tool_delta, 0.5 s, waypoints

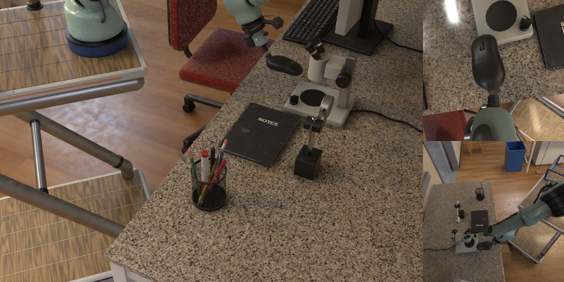R 162 874 1318, 45 87 -23, -46 1 -89, 0. Camera 954, -1 67 74, 100 1 0

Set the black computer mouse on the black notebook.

R488623494500500500500
